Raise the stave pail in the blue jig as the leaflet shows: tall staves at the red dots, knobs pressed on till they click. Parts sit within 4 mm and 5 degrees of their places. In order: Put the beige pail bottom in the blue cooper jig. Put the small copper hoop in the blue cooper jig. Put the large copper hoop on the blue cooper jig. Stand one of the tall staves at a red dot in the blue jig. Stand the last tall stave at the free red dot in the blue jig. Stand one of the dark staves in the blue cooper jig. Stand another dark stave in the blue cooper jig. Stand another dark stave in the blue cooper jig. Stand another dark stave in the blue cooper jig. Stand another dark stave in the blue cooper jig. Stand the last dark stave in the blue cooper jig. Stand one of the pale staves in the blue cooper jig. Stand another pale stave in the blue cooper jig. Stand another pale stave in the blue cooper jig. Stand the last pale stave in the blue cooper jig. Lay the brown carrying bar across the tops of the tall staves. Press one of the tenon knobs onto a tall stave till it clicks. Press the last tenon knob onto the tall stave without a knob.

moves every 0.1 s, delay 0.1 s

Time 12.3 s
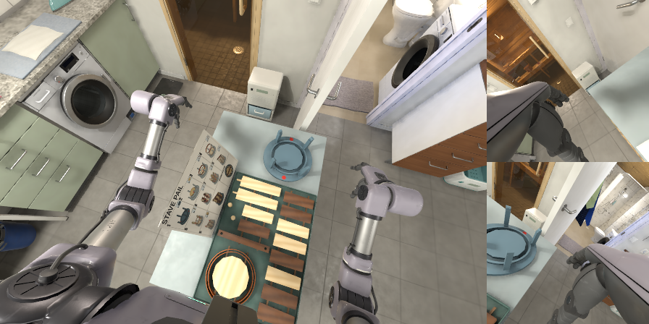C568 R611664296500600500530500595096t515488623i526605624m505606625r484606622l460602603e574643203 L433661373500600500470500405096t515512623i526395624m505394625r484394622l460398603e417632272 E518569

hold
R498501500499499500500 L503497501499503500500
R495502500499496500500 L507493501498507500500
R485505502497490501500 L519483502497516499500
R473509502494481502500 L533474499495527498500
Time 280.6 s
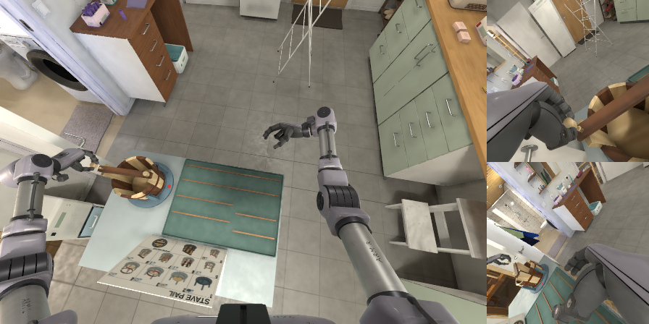C568 R531663341422531445457537582064t514507624i524586625m505586626r489540566l473538559e567621269 L339674317500600500486500401014t515468624i522440625m505438624r488457556l472460551e376611227 E500569

hold
hold
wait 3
L501500500
hold
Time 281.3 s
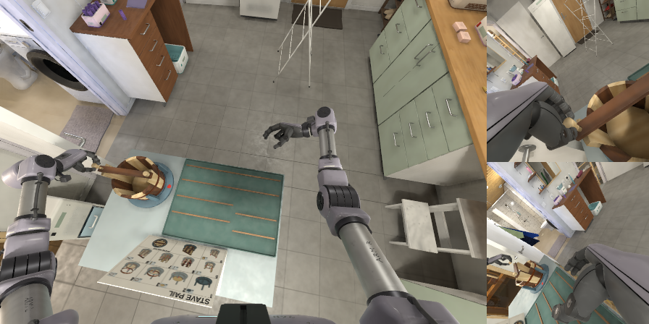C568 R531663341422531445457537582064t514507624i524586625m505586626r489540566l473538559e567621269 L339674317500600500486500401014t515468624i522440625m505438624r488457556l472460551e376611227 E500569

hold
hold
L501504500504500499500
L501508499508500499500
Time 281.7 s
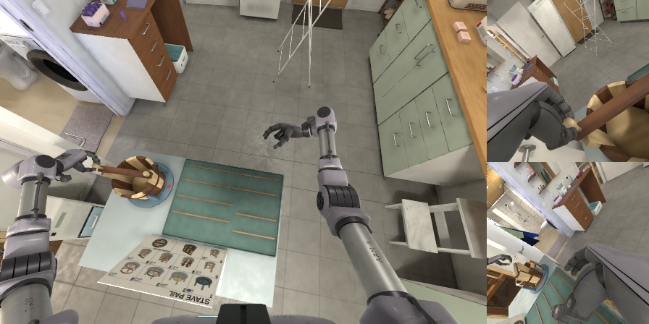C568 R531663341422531445457537582064t514507624i524586625m505586626r489540566l473538559e567621269 L339675317500600502486502401014t515468624i522440625m505438624r488457556l472460551e376611226 E500569

L501509498506500499500
L501506499
L500505501
L500505500
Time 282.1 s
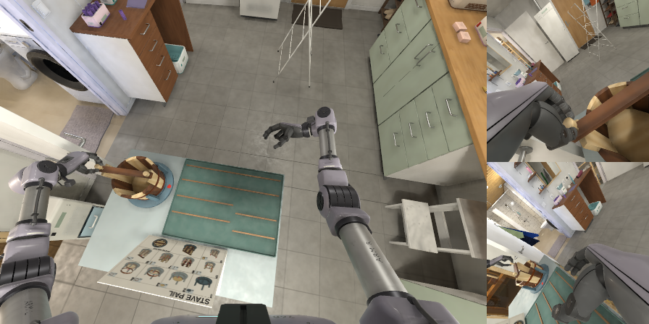C568 R531663341422531445457537582064t514507624i524586625m505586626r489540566l473538559e567621269 L339678317501600507486507401014t515468624i522440625m505438624r488457556l472460551e376612224 E500569

L500506500
L500506500
L500507500
L500507500
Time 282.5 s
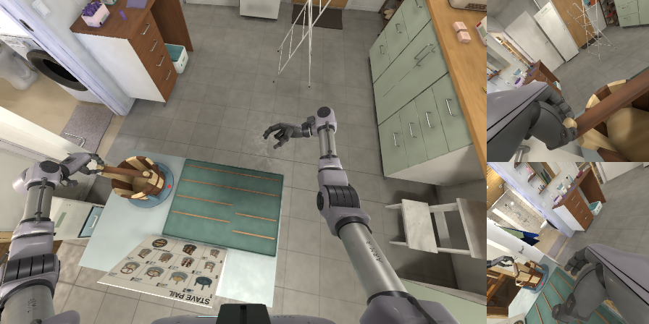C568 R531663341422531445457537582064t514507624i524586625m505586626r489540566l473538559e567621269 L339680317501600507486507401014t515468624i522440625m505438624r488457556l472460551e377613226 E500569

L500506500
L501506499
L501505499
hold
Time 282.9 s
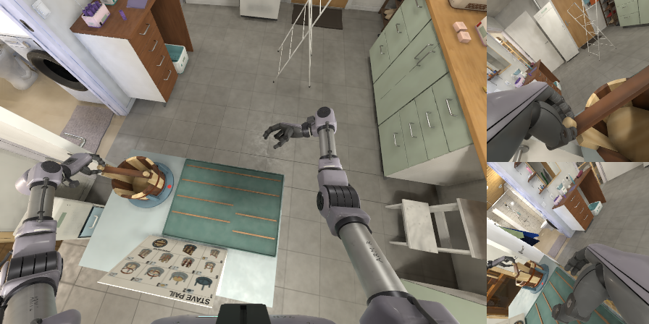C568 R531663341422531445457537582064t514507624i524586625m505586626r489540566l473538559e567621269 L339681317501600507486507401013t515467623i522440625m505438624r488457556l472460551e378614226 E500569

L502501499t502487496i499508497m500506498
L502498499
L501497499
L500495500
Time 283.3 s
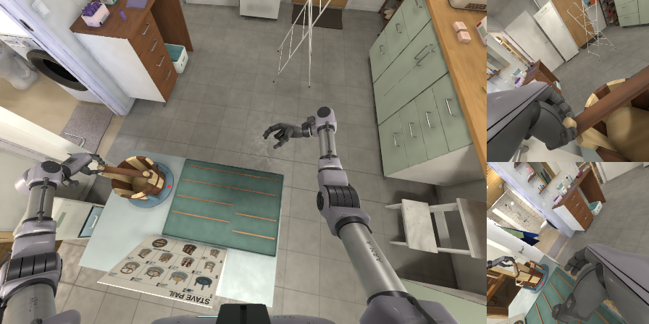C568 R531663341422531445457537582064t514507624i524586625m505586626r489540566l473538559e567621269 L339681317501600507486507401013t515467623i522440625m505438625r488457556l472460551e378613226 E500569

hold
hold
hold
L499501500
L499502500
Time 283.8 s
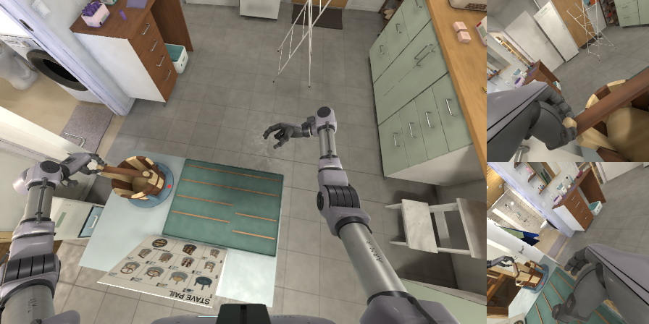C568 R531663341422531445457537582064t514507624i524586625m505586626r489540566l473538559e567621269 L339680317501600507486507401013t515467623i522440625m505438625r488457556l472460551e377613225 E500569

L500502500
L500502500
hold
hold
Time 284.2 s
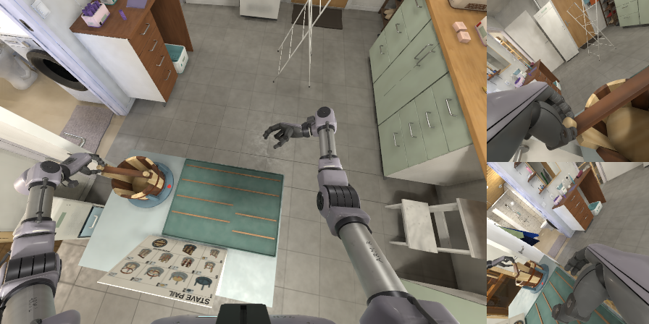C568 R531663341422531445457537582064t514507624i524586625m505586626r489540566l473538559e567621269 L339681317501600507486507401013t515467623i522440625m505438625r488457556l472460551e378613226 E500569

hold
Lt501493498i500504499m500503499
Lt500499500i500501500m500501500
Lt500501500i500499500m500499500
L500500500
Lt500501500i500499500m500499500
Li500499500m500499500
Lt500505500i501495500m500495500
Lt501509500i501488499m500490499r500502505l500501504
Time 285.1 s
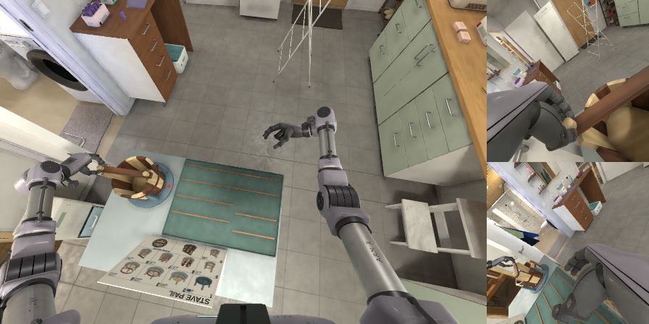C568 R531663341422531445457537582064t514507624i524586625m505586626r489540566l473538559e567621269 L339681317501600507486507401020t514471624i522437625m505435625r488457556l472460551e378613226 E500569

Li501490500m500492500r500501505
Lm500496500r500501505l500501505
Lr500501505l500501504
Lr500501505l500501504
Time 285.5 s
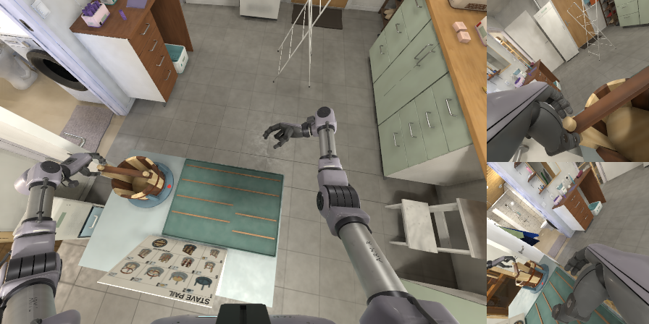C568 R531663341422531445457537582064t514507624i524586625m505586626r489540566l473538559e567621269 L339681317501600507486507401036t515478624i523427625m505427625r489459562l473462557e378613226 E500569

hold
hold
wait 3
L500499500
L500496500
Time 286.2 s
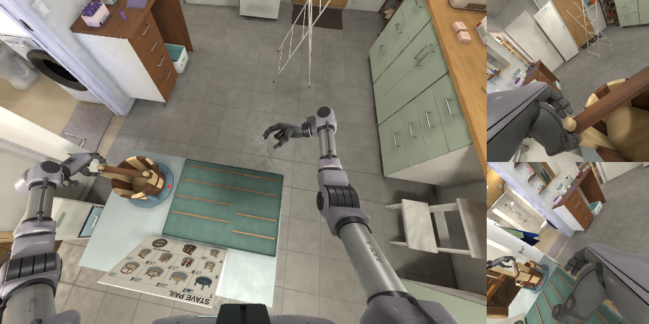C568 R531663341422531445457537582064t514507624i524586625m505586626r489540566l473538559e567621269 L339681317501600507486507401037t515479624i523427625m505427625r489460566l473462559e378613226 E500569

L500492500
L500484500
L500473500
L500471500
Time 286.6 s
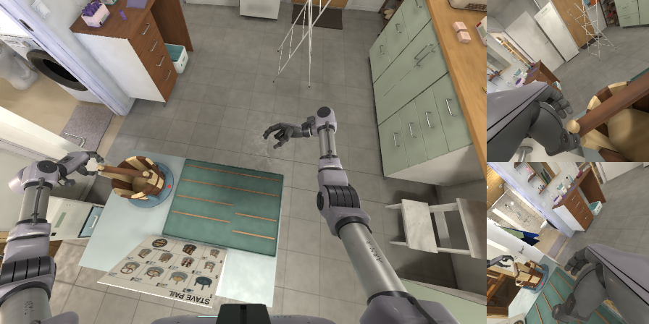C568 R531663341422531445457537582064t514507624i524586625m505586626r489540566l473538559e567621269 L339674317501600507486507401037t515479624i523427625m505427625r489460566l473462559e375610222 E500569

L500480500
L501491500
hold
hold
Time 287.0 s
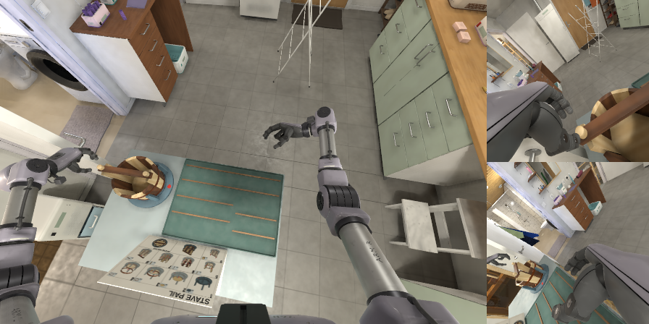C568 R531663341422531445457537582064t514507624i524586625m505586626r489540566l473538559e567621269 L339668317501600507486507401037t515479624i523427625m505427625r489460566l473462559e372607220 E500569

hold
L506501503500501500500
L515503508501502499500
L532505517501505498500
L547505526501507498500
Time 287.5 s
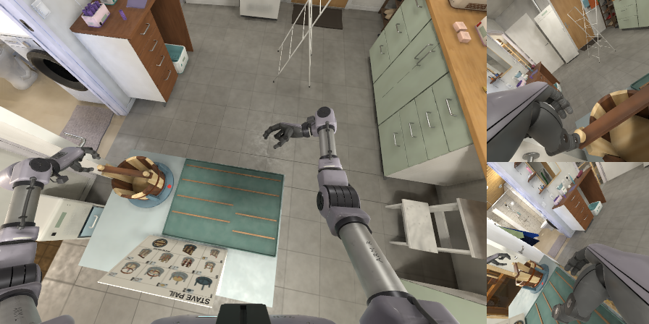C568 R531663341422531445457537582064t514507624i524586625m505586626r489540566l473538559e567621269 L344669319502600507484508402037t515479624i523427625m505427625r489460566l473462559e375610222 E500569

L557502532502508499500
L560498533503508499500
L560492533504508499500
L560488533504507500500
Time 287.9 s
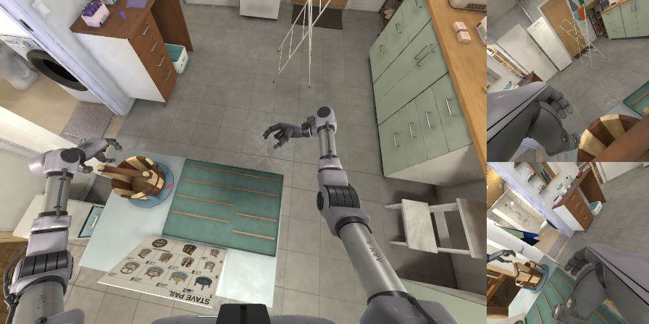C568 R531663341422531445457537582064t514507624i524586625m505586626r489540566l473538559e567621269 L367670332505599510473511404037t515479624i523427625m505427625r489460566l473462559e386621230 E500569

L559483532505506500500
L558478531505506500500
L556473530506505500500
L554470528506504500500
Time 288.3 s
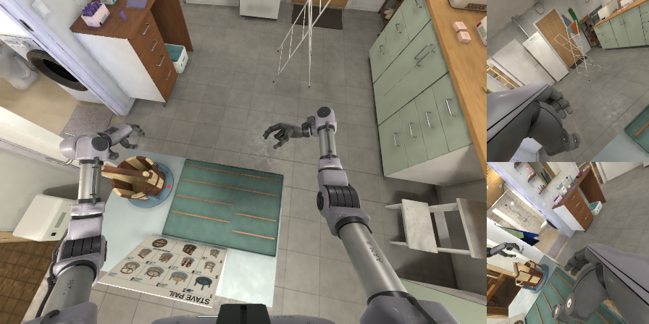C568 R531663341422531445457537582064t514507624i524586625m505586626r489540566l473538559e567621269 L392661346506598517464518408037t515479624i523427625m505427625r489460566l473462559e400629240 E500569

L552468524506504501500
L548466522506503501500
L534474515505502500500
L519485508
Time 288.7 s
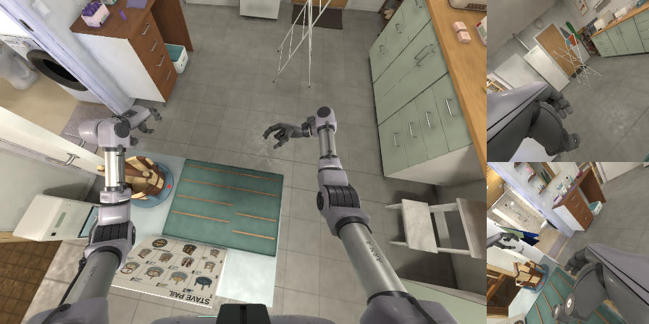C568 R531663341422531445457537582064t514507624i524586625m505586626r489540566l473538559e567621269 L413648356506597525460525412037t515479624i523427625m505427625r489460566l473462559e413632248 E500569

L506494502
L502498501
hold
hold
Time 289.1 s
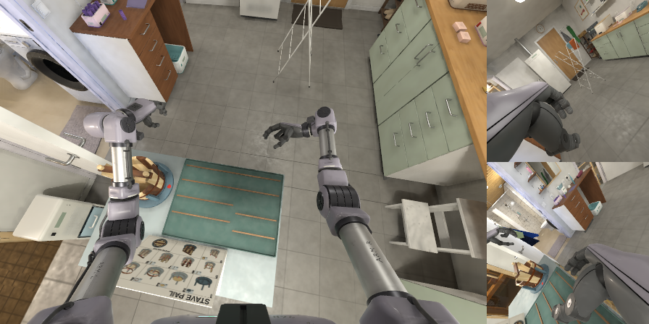C568 R531663341422531445457537582064t514507624i524586625m505586626r489540566l473538559e567621269 L416645357507596526460526412037t515479624i523427625m505427625r489460566l473462559e415632249 E500569

hold
hold
hold
hold
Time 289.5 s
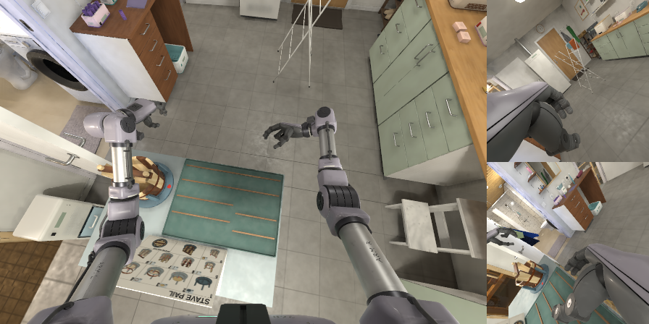C568 R531663341422531445457537582064t514507624i524586625m505586626r489540566l473538559e567621269 L416645357507596526460526412037t515479624i523427625m505427625r489460566l473462559e415632249 E500569

hold
hold
hold
hold
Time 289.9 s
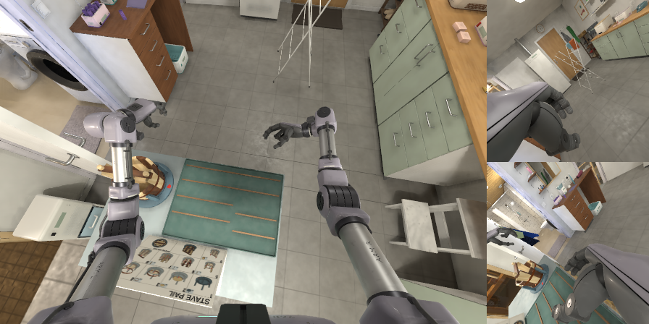C568 R531663341422531445457537582064t514507624i524586625m505586626r489540566l473538559e567621269 L416645357507596526460526412037t515479624i523427625m505427625r489460566l473462559e415632249 E500569

done
